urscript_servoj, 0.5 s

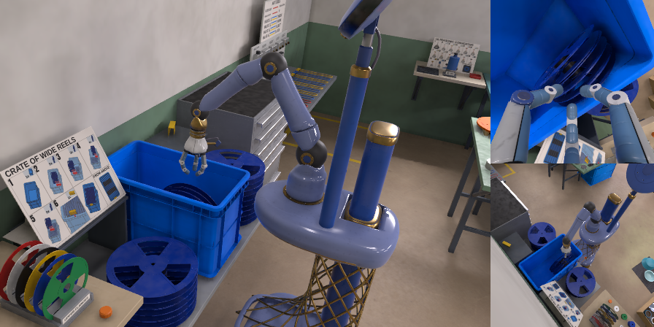R joints 3 27 10 109 0 42 -100, 499 55 425, 2 8 -100, -27 96 7, 31, tips 0 -25 146, 19 12 146, -20 11 146. Torso joints 591. Base. Camera -183 1425 1293, 29 -83 -47, -92 -37 10
servoj([0.0554, 0.4759, 0.1682, 1.9076, 0.0004, 0.7340, -1.7494])
rq_move(200)
set_thumb([0.000, -0.025, 0.146])
set_index([0.019, 0.012, 0.146])
set_middle([-0.020, 0.011, 0.146])
set_torso([0.591])
set_base([0.000, 0.000, 0.0000])

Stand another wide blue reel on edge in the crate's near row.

servoj([-0.6055, 0.3735, 0.0760, 2.0752, -0.5662, 0.7169, -1.1083])
set_thumb([0.000, -0.024, 0.147])
set_middle([-0.021, 0.011, 0.146])
set_base([0.000, 0.000, -0.0001])
